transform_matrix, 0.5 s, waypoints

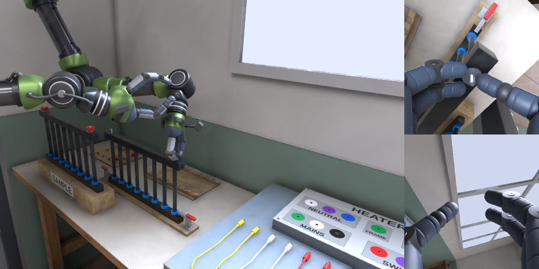R 405 -223 473, 97 0 25, -25 0 97, 30, tips 0 -24 146, 12 23 147, -12 23 147. L 455 -119 234, 0 0 -100, -52 -86 0, 9, tips 0 14 129, 12 -13 131, -12 -13 131. Base. Camera 233 -933 619, 34 88 -34, 94 -34 3
right matrix: 0.003 -0.253 0.967 0.405 1.000 0.000 -0.003 -0.223 0.001 0.967 0.253 0.473; gripper: 0.030; thumb: 0.000 -0.024 0.146; index: 0.012 0.023 0.147; middle: -0.012 0.023 0.147
left matrix: 0.856 -0.517 -0.004 0.455 -0.517 -0.856 -0.001 -0.119 -0.003 0.003 -1.000 0.234; gripper: 0.009; thumb: 0.000 0.014 0.129; index: 0.012 -0.013 0.131; middle: -0.012 -0.013 0.131
base: 0.000 0.000 0.000

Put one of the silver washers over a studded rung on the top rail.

right matrix: 0.003 -0.254 0.967 0.405 1.000 0.001 -0.003 -0.223 0.000 0.967 0.254 0.473
left matrix: 0.856 -0.516 -0.003 0.455 -0.516 -0.856 -0.001 -0.119 -0.002 0.003 -1.000 0.231; gripper: 0.000; thumb: 0.000 0.009 0.127; index: 0.012 -0.009 0.129; middle: -0.012 -0.009 0.129
